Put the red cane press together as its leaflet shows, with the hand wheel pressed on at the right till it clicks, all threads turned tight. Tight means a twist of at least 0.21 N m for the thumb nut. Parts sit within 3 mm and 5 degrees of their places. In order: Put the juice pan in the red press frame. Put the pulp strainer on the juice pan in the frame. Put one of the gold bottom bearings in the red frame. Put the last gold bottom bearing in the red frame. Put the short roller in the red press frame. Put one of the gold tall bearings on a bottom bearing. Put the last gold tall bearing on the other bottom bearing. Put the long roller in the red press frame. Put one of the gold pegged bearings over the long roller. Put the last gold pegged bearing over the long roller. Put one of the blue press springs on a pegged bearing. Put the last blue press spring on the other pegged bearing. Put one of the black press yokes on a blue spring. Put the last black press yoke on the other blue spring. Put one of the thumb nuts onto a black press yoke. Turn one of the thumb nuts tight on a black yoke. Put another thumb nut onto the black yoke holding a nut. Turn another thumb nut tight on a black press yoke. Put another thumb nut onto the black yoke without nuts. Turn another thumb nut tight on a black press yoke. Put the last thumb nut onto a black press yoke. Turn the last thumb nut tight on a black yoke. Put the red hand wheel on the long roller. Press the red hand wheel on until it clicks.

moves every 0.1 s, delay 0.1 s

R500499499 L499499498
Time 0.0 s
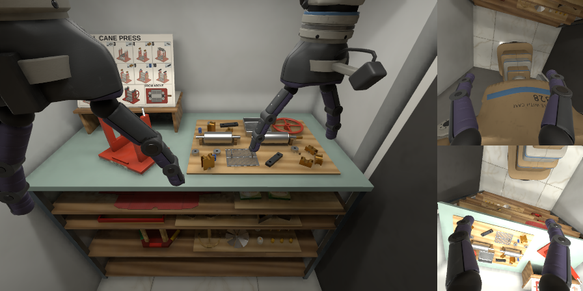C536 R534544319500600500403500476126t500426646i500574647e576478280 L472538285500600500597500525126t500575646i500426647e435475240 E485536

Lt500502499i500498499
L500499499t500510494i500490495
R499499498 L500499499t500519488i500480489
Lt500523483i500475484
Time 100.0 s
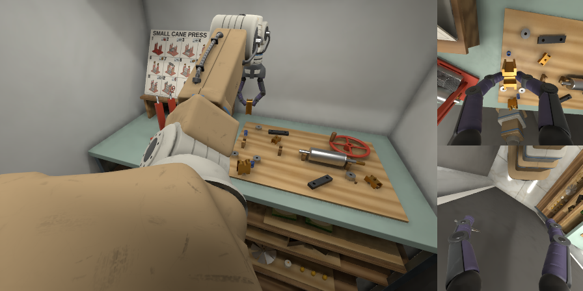C537 R588544188500600500484500599126t500426646i500574647e547478148 L531575427501600500599499488017t500517646i500483646e509514362 E580536

L473478502500468501500
L474478501500469501500
L473478500500468501500
L473479498500469501500
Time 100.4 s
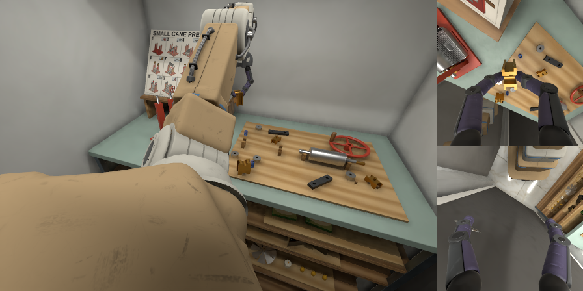C537 R588544188500600500484500599126t500426646i500574647e547478148 L520567429501600500593499536017t500517646i500483646e504511362 E580536

L472480496500469501500e496499500
L471482494500468501500e496496499
L471483491500468501500e495493497
L471485488500468501500
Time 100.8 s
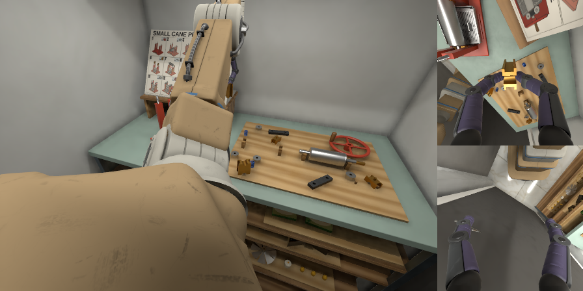C537 R588544188500600500484500599126t500426646i500574647e547478148 L508559428501600500566499575017t500517646i500483646e501509361 E580536

L472487485500469501500
L472489482499469501500
L472492480499468501500
L474494479499469502500
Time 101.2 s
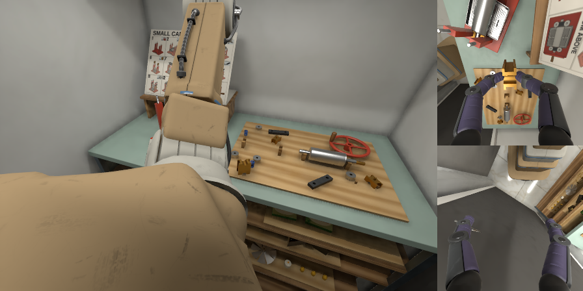C537 R588544188500600500484500599126t500426646i500574647e547478149 L496554423501600500524500597017t500517646i500483646e497502358 E580536

L475495477499469502500
L476497475500469501500
L476498474500468501500
L476499475499468501500
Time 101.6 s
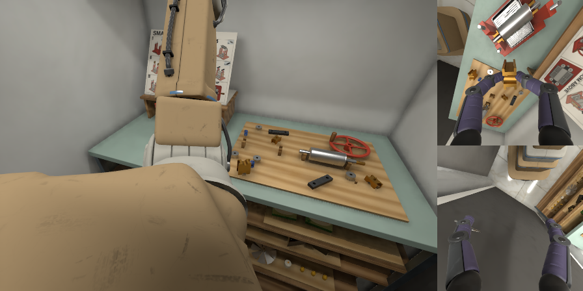C537 R588544188500600500484500599126t500426646i500574647e547478149 L485553414501600500476500597017t500517646i500483646e491494352 E580536

L476501475498469501500
L480509479498476501500e472495490
L485516483499483501500e468496489
L491519490500491501500e475500493
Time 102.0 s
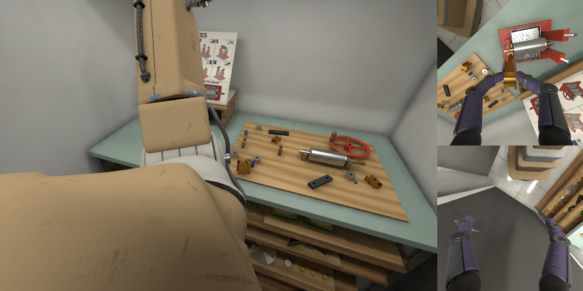C536 R588544188500600500484500599126t500426646i500574647e547478149 L476555405501600499437501578017t500517646i500483646e479490348 E580536

L497518495e484504499
L500510498e494504502
L500501499500500500500
hold
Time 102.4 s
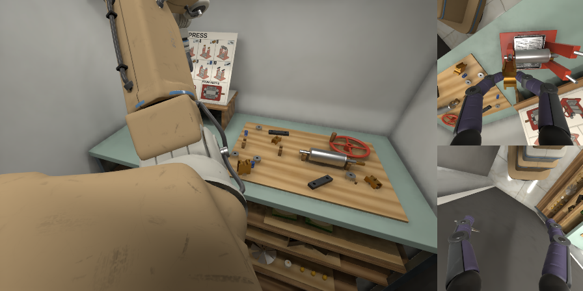C536 R589545188500600500484500599126t500426646i500574647e547478149 L474563403500600499431501573017t500517646i500483646e470491346 E580536

hold
hold
hold
hold
L499499499
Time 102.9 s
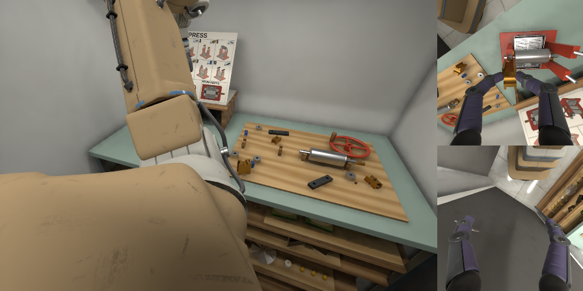C536 R589544188500600500484500599126t500426646i500574647e547478149 L474563403500600499431501572017t500517646i500483646e470491346 E580536

hold
hold
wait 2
L499499499500500499500
L499500500500500498500
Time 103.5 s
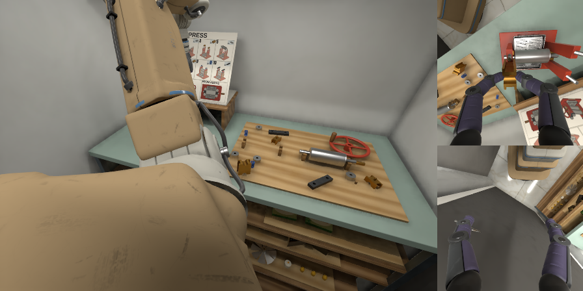C536 R589544188500600500484500599126t500426646i500574647e547478149 L474564403500600499431501572017t500517646i500483646e470491346 E580536

L499501499
L499501498
L500500498
L500500499
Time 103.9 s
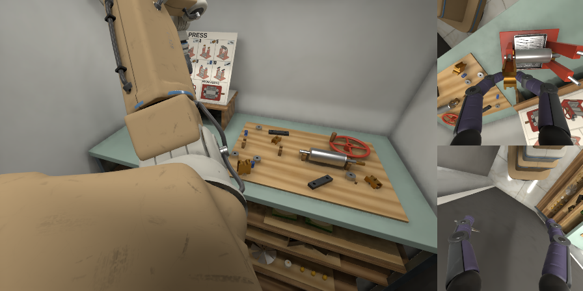C537 R589544188500600500484500599126t500426646i500574647e547478149 L474565403502600499431502572017t500517646i500483646e469492346 E580536

L499501499
hold
hold
hold
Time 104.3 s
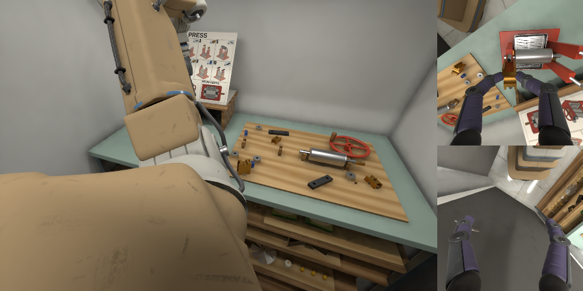C537 R589544188500600500484500599126t500426646i500574647e547478149 L474566403502600499431502572017t500517646i500483646e468493346 E580536

L499502498
L499506498
L499511499
L499515499
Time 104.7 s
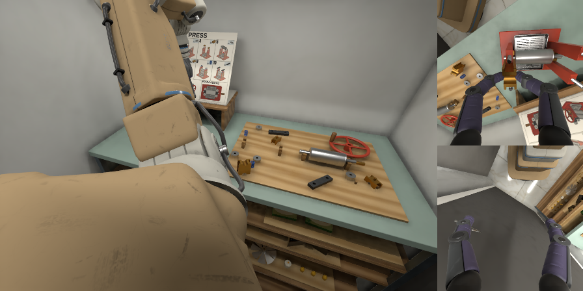C536 R589544188500600500484500599126t500426646i500574647e547478149 L474568403502600499431502573017t500517646i500483646e467493347 E580536

L499520498
L499523498
L500525499500500500500
L500523499
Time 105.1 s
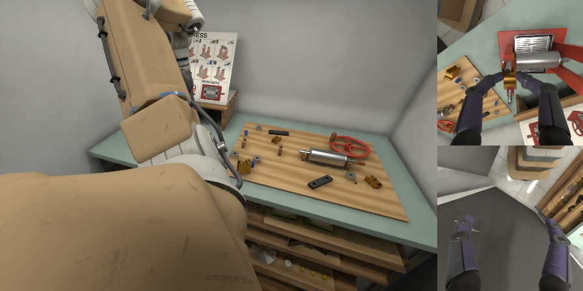C536 R589544188500600500484500599126t500426646i500574647e547478149 L474576403502600499431502572017t500517646i500483646e462498349 E580536

L500518498
L499511498
L499506499
L499503499
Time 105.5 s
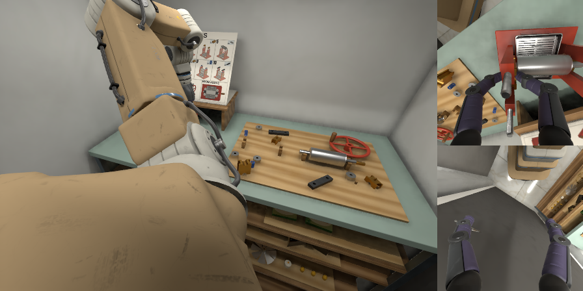C537 R589544188500600500484500599126t500426646i500574647e547478149 L474586403502600499431502572017t500517646i500483646e459503350 E580536

hold
hold
hold
L499498499t500492497i500513495
Lt500499500i500501500
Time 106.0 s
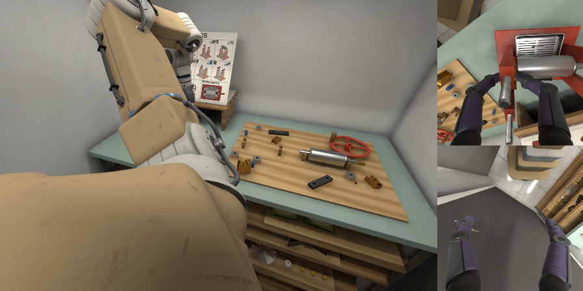C536 R589544188500600500484500599126t500426646i500574647e547478149 L474588403502600499431502572017t500517646i500483646e459503351 E580536

Lt500502500i500498500
Lt500504500i500496500
L500499498t500506500i500494500
Lt500506500
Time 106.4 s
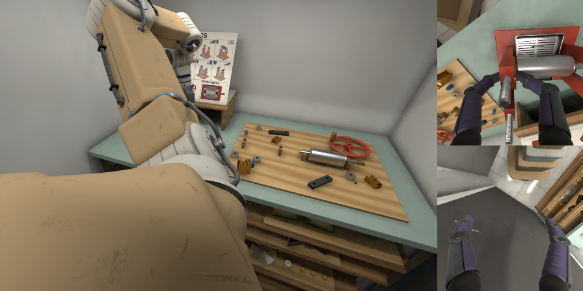C536 R589545188500600500484500599126t500426646i500574647e547478149 L474588403502600499431502572023t500520646i500480647e459503351 E580536

Lt500504500i500497500
L499498499
L499491499
L499480499
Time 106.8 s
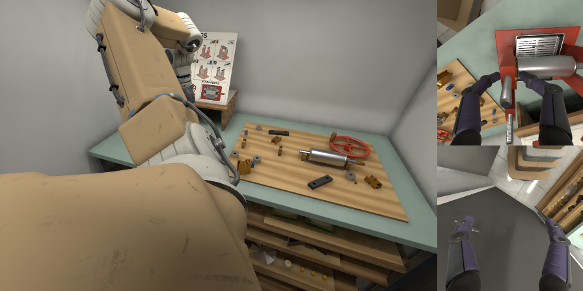C536 R589544188500600500484500599126t500426646i500574647e547478149 L474588403502600499431502572032t500525646i500476647e459503351 E580536

L499466499
L499452499
L506450498500501500500t500502500i500498500
L518454498500503500500
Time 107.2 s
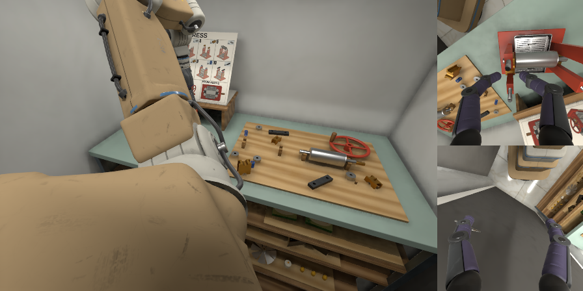C536 R589544188500600500484500599126t500426646i500574647e547478149 L474571403502600499431501572032t500525646i500476647e464497348 E580536

L531468498500507500500
L545484498500510500500
L551497496500512500500
L551503493500512500500
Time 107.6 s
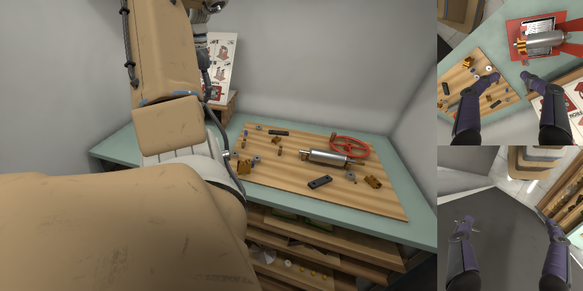C536 R589545188500600500484500599126t500426646i500574647e547478149 L490561403500600500440501580036t500526646i500474647e476490347 E580536

L549510487500512499500
L545518480500513499500
L536524473500513499500
L528530467500512499500
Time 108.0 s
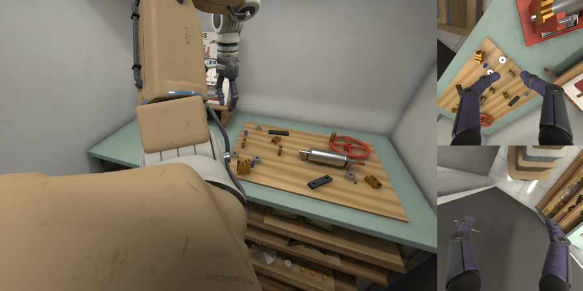C536 R588545188500600500484500599126t500426646i500574647e547478149 L508565398500600499454500589036t500526646i500474647e481490348 E580536

L521533465500512499500
L516535464500512499500
L513535464500512499500
L510529468500510499500
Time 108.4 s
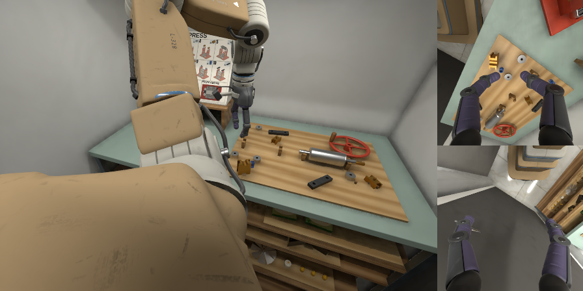C536 R588544188500600500484500599126t500426646i500574647e547478149 L519582381500600500473500596036t500526646i500474647e475496352 E580536

L509525473500509499500
L506519480500507500500
L503512487499504500500
hold
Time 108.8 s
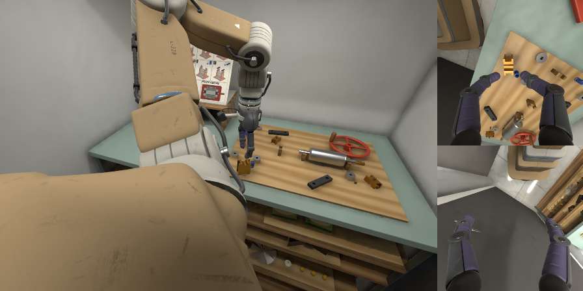C536 R588544188500600500484500599126t500426646i500574647e547478149 L523593371500600500485500599036t500526646i500474647e474501356 E580536

L499499498500500499500
hold
hold
L500511501500501500500
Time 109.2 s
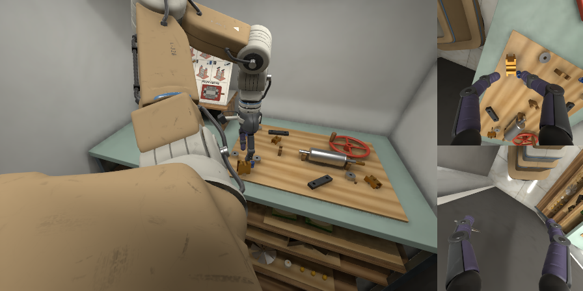C536 R588544188500600500484500599126t500426646i500574647e547478149 L523594370501600500485500599036t500526646i500474647e474502356 E580536

L500522501
L499522501500501501500
L499514499
L499510499
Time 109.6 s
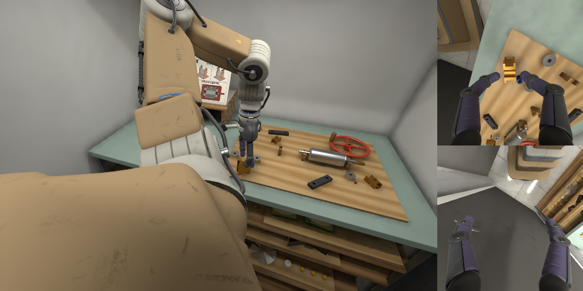C536 R588544188500600500484500599126t500426646i500574647e547478149 L523602371500600500487500599036t500526646i500474647e476506359 E580536

L499508499i500501500
L499506499t500495499i500508498
L499504499t500498500i500502500
Lt500494499i500509498
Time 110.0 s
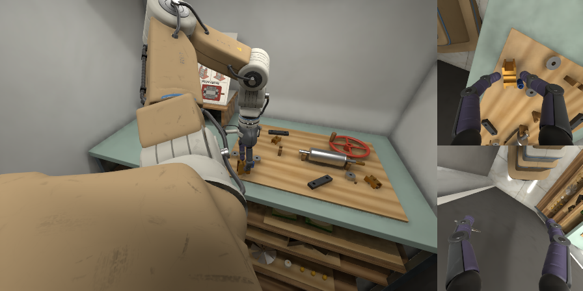C536 R588544188500600500484500599126t500426646i500574647e547478149 L523606371499600500487500599030t500524646i500477646e477508361 E580536

Lt500500501i500498501
Lt500496500i500504500
Lt500497501i500503501
Lt500495500
Lt500495500i500499500
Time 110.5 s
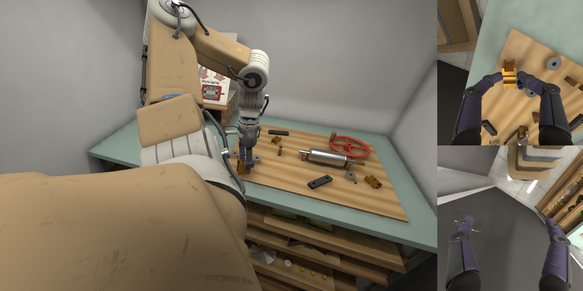C536 R588544188500600500484500599126t500426646i500574647e547478149 L523606371500600500487500599023t500520646i500480646e477509361 E580536

Lt500495500i500499500
Lt500497499i500506498
Lt500492497i500516495
Lt500487494i500525490
Lt500485493i500526489
Lt500484493
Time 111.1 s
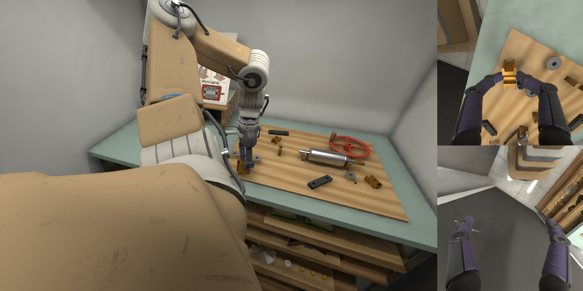C536 R588544188500600500484500599126t500426646i500574647e547478149 L523606371500600500487500599017t500516646i500483646e477509361 E580536

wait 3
L500494499
L500489499
L499483498e499488493
L499477498
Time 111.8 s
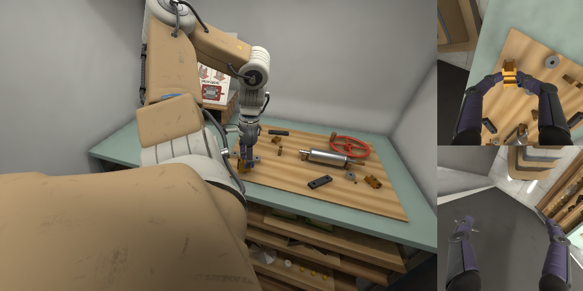C537 R588544188500600500484500599126t500426646i500574647e547478149 L523604371500600500487500599017t500516646i500483646e476508360 E580536

L499470499
L499468500
L498474501
L499481501
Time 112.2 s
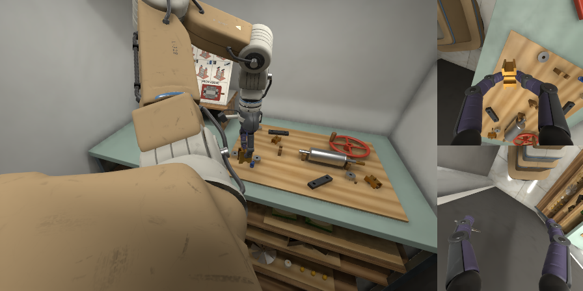C536 R588544188500600500484500599126t500426646i500574647e547478149 L523592371500600500487500599017t500516646i500483646e475501356 E580536

L499489500
hold
L499497499
hold
